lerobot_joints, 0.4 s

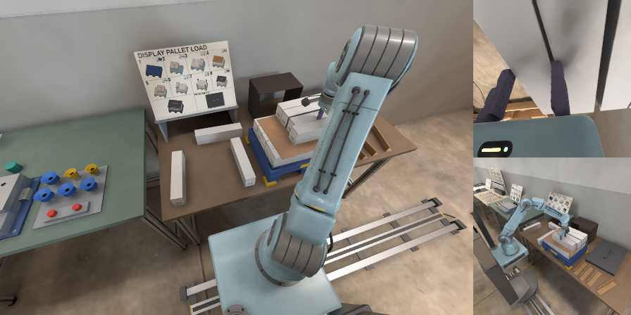R joints 40 35 0 92 -17 62 33, 478 -352 259, 0 0 -100, 100 1 0, 49. Torso joints 532. Base. Camera 10 163 771, 57 -17 -80, -29 -96 0
{"j1.pos": 40.0, "j2.pos": 35.0, "j3.pos": -0.1, "j4.pos": 91.8, "j5.pos": -16.9, "j6.pos": 62.4, "j7.pos": 32.8, "grip.pos": 67, "t1.pos": 532.0, "forward.pos": 0.0, "left.pos": 0.0, "turn_left.pos": 0.0}

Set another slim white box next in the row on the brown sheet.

{"j1.pos": 39.7, "j2.pos": 35.4, "j3.pos": -0.2, "j4.pos": 91.4, "j5.pos": -17.2, "j6.pos": 62.8, "j7.pos": 32.9, "grip.pos": 89, "t1.pos": 531.7, "forward.pos": 0.0, "left.pos": 0.1, "turn_left.pos": 0.0}
